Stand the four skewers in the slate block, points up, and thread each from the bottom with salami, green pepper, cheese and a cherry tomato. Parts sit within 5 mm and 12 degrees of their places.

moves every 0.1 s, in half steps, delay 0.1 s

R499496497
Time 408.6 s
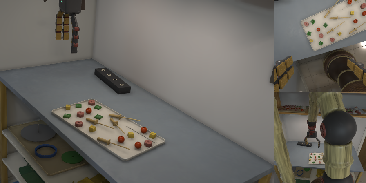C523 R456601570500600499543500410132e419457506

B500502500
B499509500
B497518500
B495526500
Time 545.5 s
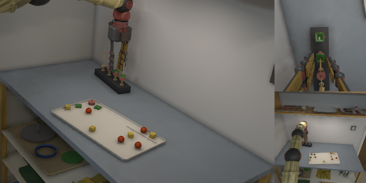C523 R497646657500600499415499447033e424558583

R497474497
R497452497
R500434496
R500424494
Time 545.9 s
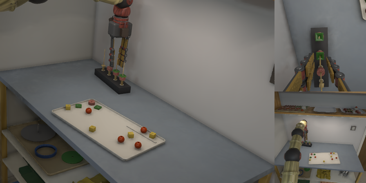C523 R497638657500600499415499447033e423555582

R503426488
R515440474500498500500
R529460455500494500494
R546484434502490501500
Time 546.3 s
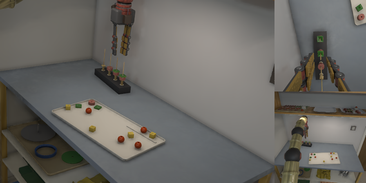C523 R500626652500600499416500446033e424551579

R555500421502490501500
R561512412500490500500
R558518409498488499500
R554518407498486499500
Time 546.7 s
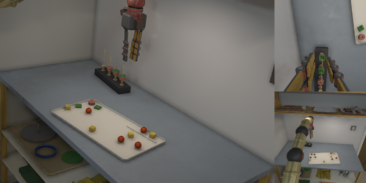C523 R513628635499600500421499439027e430549570

R550518406500486500500
R545522404500488500500
R543520403501488498500
R537522401501488498500
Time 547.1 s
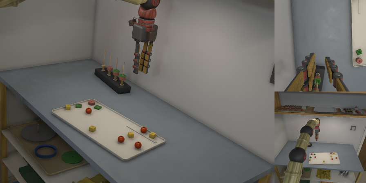C523 R523633615499600500427499431027e435546560

R534522399500488500500
R530522398498488499500
R528522397498488499500
R524522396498488499500
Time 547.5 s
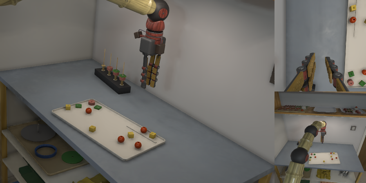C523 R530639593499600500434499425027e438543549

R520524396500488500500
R518524395501490498500
R514524396501490498500
R511522397498490499500
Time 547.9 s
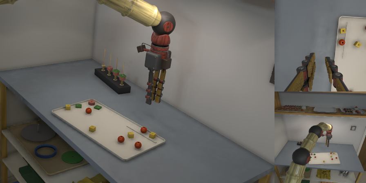C523 R534645571500600501440500420027e440540538

R508522400498490499500
R507520412498490499500
R503516428498492499500
R500508451
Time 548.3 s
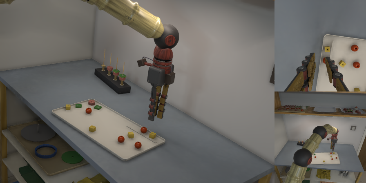C523 R536650552500600500446500416027e441539530

R498504471500498500500
R499500487
hold
hold
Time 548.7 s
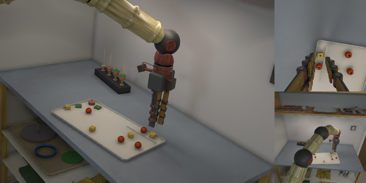C523 R536651548500600500447500415027e442539528

hold
hold
hold
R499496504
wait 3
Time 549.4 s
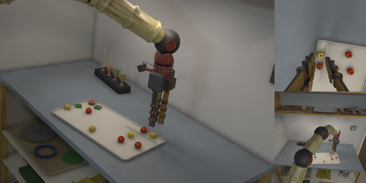C523 R536651549500600500447500415027e442539528

R496506499
R496518499
R496532499
R496538499498500499500
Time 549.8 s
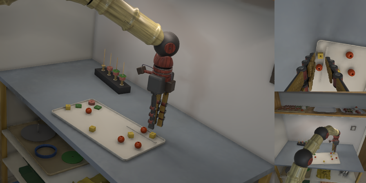C523 R536655549500600500447500415027e443541528

R496536499
R496526499
R498510499
hold
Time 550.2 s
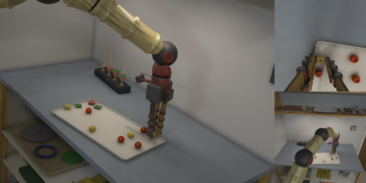C523 R536662548500600499447499415027e444544529

hold
R498496499500500500484
hold
hold
hold
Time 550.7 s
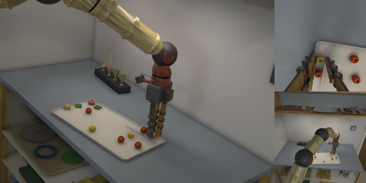C523 R536661548500600499447499415026e444544529

hold
hold
hold
hold
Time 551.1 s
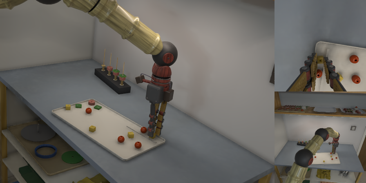C523 R536661548500600499447499415016e444544529

hold
hold
R497488501
R497476501
R497458503
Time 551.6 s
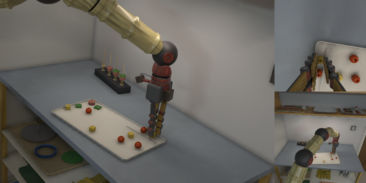C523 R536659549500600499447499415016e443543529

R495446507
R493442517
R490446524
R491460522
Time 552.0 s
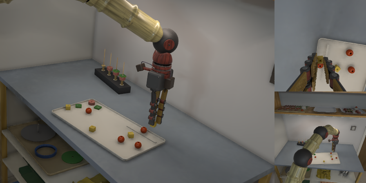C523 R535649552500600499447499415016e440538530

R494474515
R497486507
hold
hold
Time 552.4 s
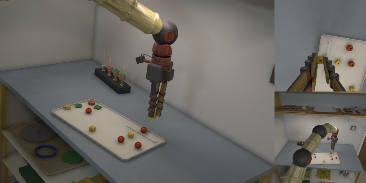C523 R534646554500600499447499415016e439537530

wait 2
R495494507500498500500
R491492516500494500500
R487488533500486500500
R481484548500480500500
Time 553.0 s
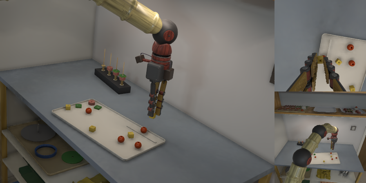C523 R533645556500600499449499414016e438536532

R477478564500472500500
R472474577500466500500
R471472583500464500500
R470472585502464501500
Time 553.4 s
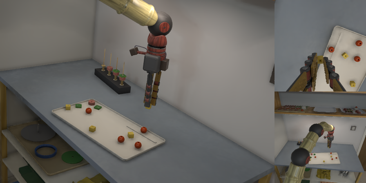C523 R529641571500600499469499405016e435534539

R471474583502464501500
R471474583502464501500
R471472583500464500500
R469472583500464500500
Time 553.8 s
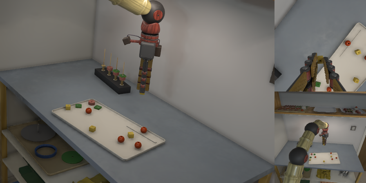C523 R523636589500600499496499400016e432534548

R469472583502464501500
R471472583502464501500
R473472584502464501500
R469474583502464501500
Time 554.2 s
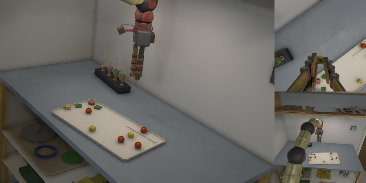C523 R517630608500600499523499403016e429536556

R469474583502464501500
R471472583502464501500
R471472583500472500500
R471472583501480498500
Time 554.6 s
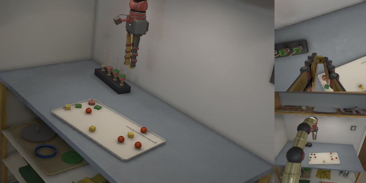C523 R511625626499600499547500412016e427541566

R473476573503490499500
R476478559
R484484539
R489490522
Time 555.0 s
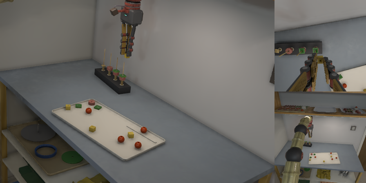C523 R506621642500600500553500415016e426546573

R494494509
hold
hold
hold
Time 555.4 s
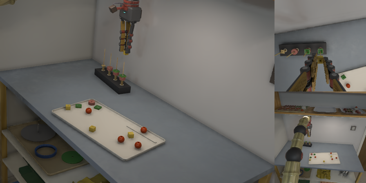C523 R505620644500600500553500415016e426547574

R496506494
R494516493
R494524493
R496526494
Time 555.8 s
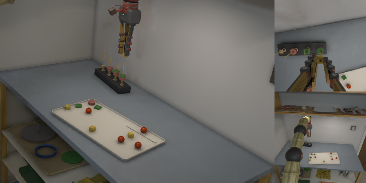C523 R505624643500600500553500415016e426547573

R496526494
R498522495
R499520497
R499528497
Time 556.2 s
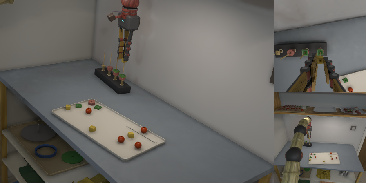C523 R505629643500600500553500415016e426547573

R497546497
R498560495
R498560495
R499548497
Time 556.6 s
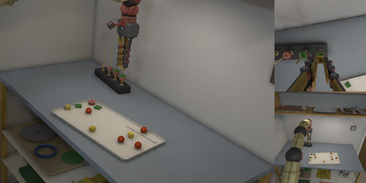C523 R505639643500600500553500415016e427550574

R497534497
R497524497500500500511
hold
R498502495
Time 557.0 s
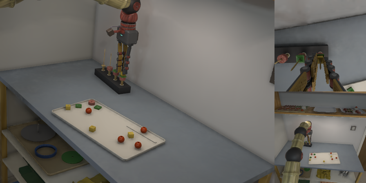C523 R505644643500600500553500415016e427552575

R498498495
R497488497
R497486497
R497492497
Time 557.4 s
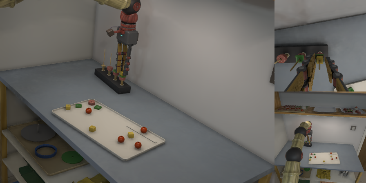C523 R505643643500600500553500415027e427551574

hold
hold
hold
hold
R498494495
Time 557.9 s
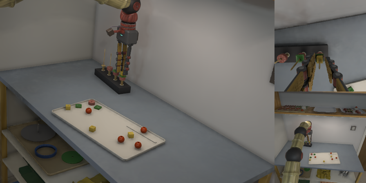C523 R505643643500600500553500415027e427551574

hold
R500496496
hold
hold
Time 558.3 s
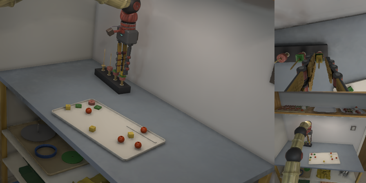C523 R505643643500600500553500415027e427551574

R495486496
R492478493
R478472485
R461472474
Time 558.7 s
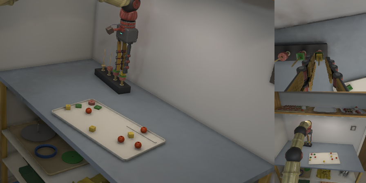C523 R503641641500600500553500415027e425547573

R447470466
R441474459
R440486450500506500500
R442498440500512500500
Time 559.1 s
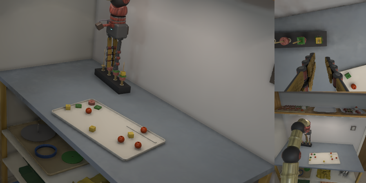C523 R491636633501600500551500414027e416532566

R441508427499514502500
R438514417499514502500
R438520413499514502500
R439522411499514502500
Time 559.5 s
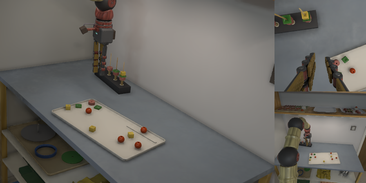C523 R478640617501600500542500409027e407520556

R440524412499516502500
R442524412499518502500
R443524415499518502500
R445524418497516501500
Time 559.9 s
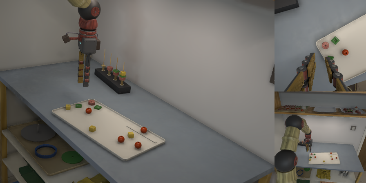C523 R466646599500600501531501405027e400513546

R452520427498514499500
R460516439500512500500
R472510457499510502500
R482506474
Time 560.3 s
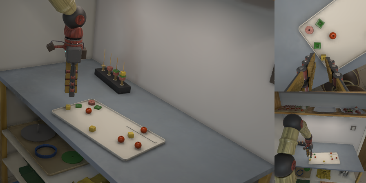C523 R457650586500600501522501402027e395509540

R494500489
hold
hold
hold
hold
